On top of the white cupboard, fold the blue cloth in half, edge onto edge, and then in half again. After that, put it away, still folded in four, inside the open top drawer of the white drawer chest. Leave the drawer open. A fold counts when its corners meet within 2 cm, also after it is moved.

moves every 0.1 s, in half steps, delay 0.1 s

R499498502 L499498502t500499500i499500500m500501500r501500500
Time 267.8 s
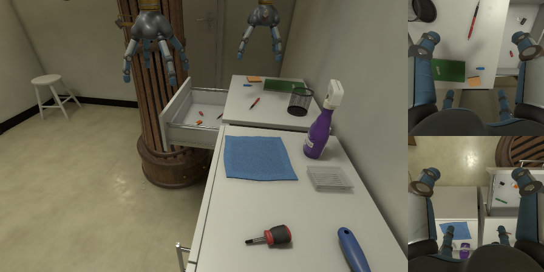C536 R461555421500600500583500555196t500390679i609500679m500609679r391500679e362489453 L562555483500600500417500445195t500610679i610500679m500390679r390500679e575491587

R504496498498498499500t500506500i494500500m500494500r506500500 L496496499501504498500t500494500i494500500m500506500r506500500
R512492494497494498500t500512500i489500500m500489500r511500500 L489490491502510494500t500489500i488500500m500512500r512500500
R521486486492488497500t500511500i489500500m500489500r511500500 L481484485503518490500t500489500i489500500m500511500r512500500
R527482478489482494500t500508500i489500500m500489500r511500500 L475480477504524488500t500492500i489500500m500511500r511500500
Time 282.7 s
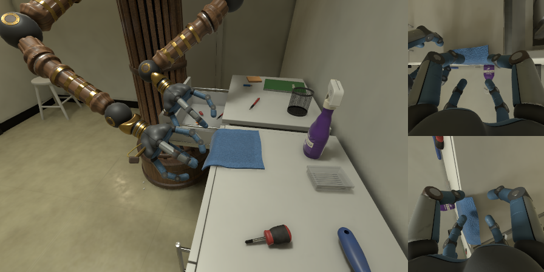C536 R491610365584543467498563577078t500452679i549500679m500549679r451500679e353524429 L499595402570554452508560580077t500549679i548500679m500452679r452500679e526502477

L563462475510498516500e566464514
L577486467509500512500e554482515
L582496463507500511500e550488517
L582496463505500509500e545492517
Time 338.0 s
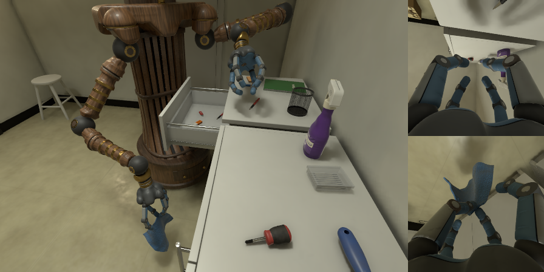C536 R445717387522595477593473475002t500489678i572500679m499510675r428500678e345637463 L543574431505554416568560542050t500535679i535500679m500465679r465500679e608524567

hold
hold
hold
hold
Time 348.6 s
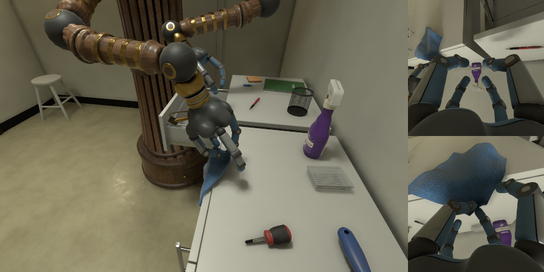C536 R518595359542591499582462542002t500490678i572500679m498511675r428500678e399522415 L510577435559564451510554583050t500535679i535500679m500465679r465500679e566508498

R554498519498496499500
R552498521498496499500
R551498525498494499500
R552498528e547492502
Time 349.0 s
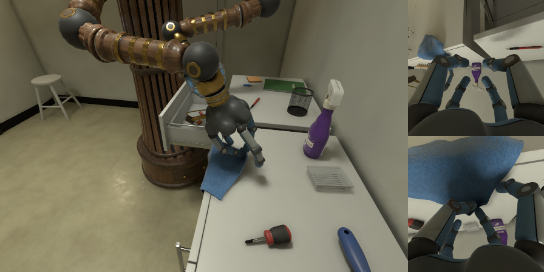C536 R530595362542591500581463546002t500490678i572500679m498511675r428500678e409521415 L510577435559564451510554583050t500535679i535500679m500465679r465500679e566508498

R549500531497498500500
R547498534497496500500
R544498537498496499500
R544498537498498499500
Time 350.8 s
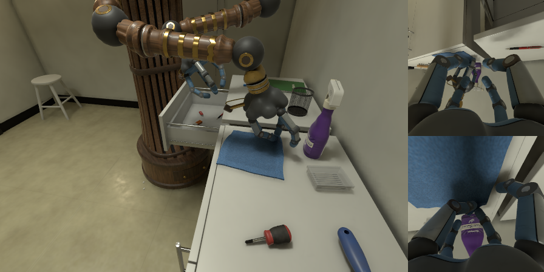C536 R558596382542591501577463552002t500490678i572500679m498511675r428500678e431519419 L510577435559564451510554583050t500535679i535500679m500465679r465500679e566508498

hold
hold
R499500504t500476500i467500500m502532503r533500500
R499502504t500466499i468500500m503540503r532500500
Rt500466500m502538504
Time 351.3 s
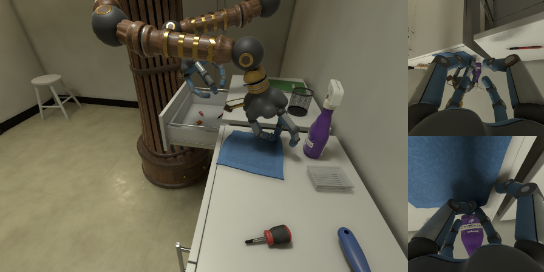C536 R558596383542591501577463552008t500487677i565500680m499514674r435500679e431520419 L510577435559564451510554583050t500535679i535500679m500465679r465500679e566508498

Rt500487501m500511502
R499494502t500501502m499497501r503500500
R499488502m499493500
R498472503m500495500
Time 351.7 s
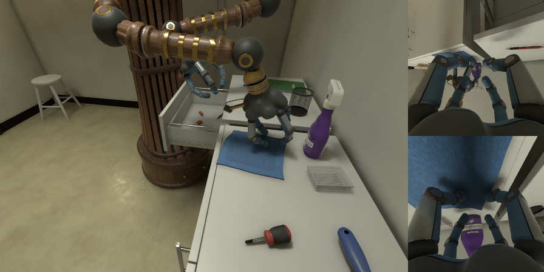C536 R558596383542591501577463552068t500457678i540500679m500545679r459500679e431520419 L510577435559564451510554583050t500535679i535500679m500465679r465500679e566508498

R496456505
R490438503497498500500e492472484
R488428503494496501500e488464480
R484446500486488502500
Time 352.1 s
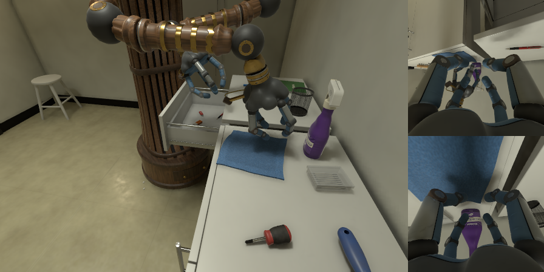C536 R557587383542591501577464553061t500460679i540500679m500540679r460500679e428516416 L510577435559564451510554583050t500535679i535500679m500465679r465500679e566508498

R483474499477478500500
R481492498474476500500
R481498495474476500500
R481498495474476500500
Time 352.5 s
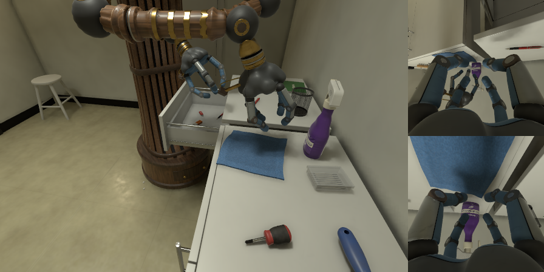C536 R553580382542590493569473567061t500460679i540500679m500540679r460500679e422512413 L510577435559564451510554583050t500535679i535500679m500465679r465500679e566508498

R478498495474476500500
R480496497473476499500
R480498497473476499500
R480498497473476502500
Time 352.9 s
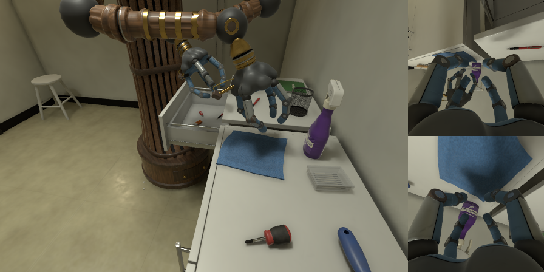C536 R549580380545588483555489583061t500460679i540500679m500540679r460500679e415512412 L510577435559564451510554583050t500535679i535500679m500465679r465500679e566508498

R480498497473476502500e474490495
R480498497474476500500e471492495
R478498495474476500500e470496496
R478498495474476500500e470496496
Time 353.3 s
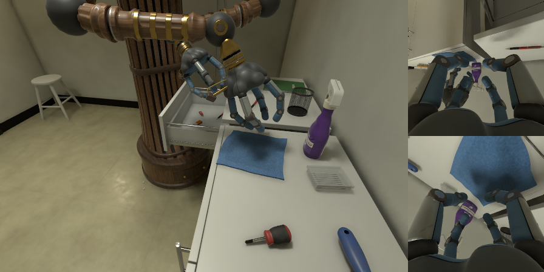C536 R544580378548583474538507592061t500460679i540500679m500540679r460500679e407510411 L510577435559564451510554583050t500535679i535500679m500465679r465500679e566508498

R480498497473476499500e468496498
R480498497473476499500
R478498495474478500500
R480500497474478500500
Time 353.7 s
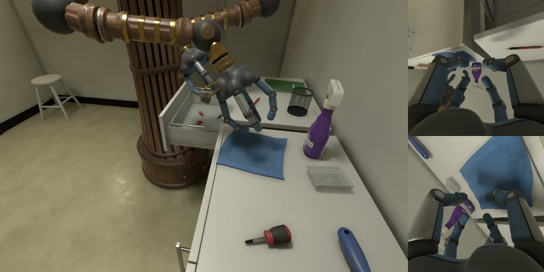C536 R540579376554577466520527594061t500460679i540500679m500540679r460500679e399509410 L510577435559564451510554583050t500535679i535500679m500465679r465500679e566508498

R481500498474476500500
R481498495477478500500
R484498498480482500500
R487498497484486500500
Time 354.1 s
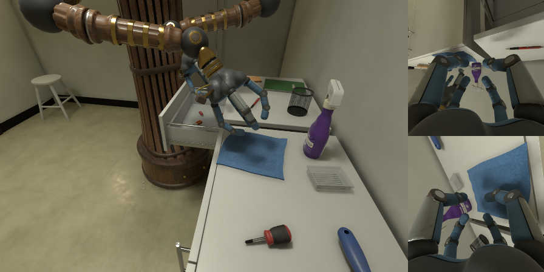C536 R535579375560570462504545589061t500460679i540500679m500540679r460500679e391508411 L510577435559564451510554583050t500535679i535500679m500465679r465500679e566508498

R490500500487490500500
R494498501493494499500
hold
hold
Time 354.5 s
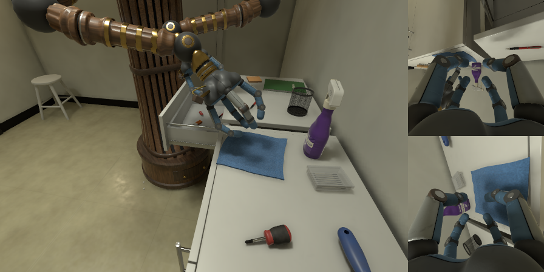C536 R533579374563567461497553585061t500460679i540500679m500540679r460500679e387508411 L510577435559564451510554583050t500535679i535500679m500465679r465500679e566508498

hold
hold
R496520502500502500500
R493544502500504500500
R492554504500504500500
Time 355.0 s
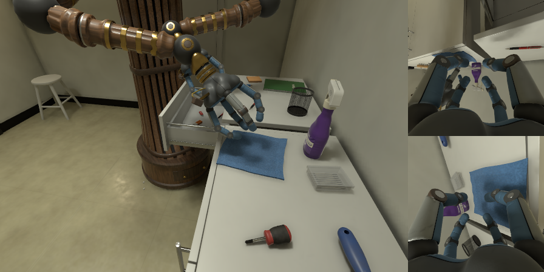C536 R532583374563567460497553585061t500460679i540500679m500540679r460500679e387509411 L510577435559564451510554583050t500535679i535500679m500465679r465500679e566508498

R493554502500504500500
R496544502
R499530504
R499516504
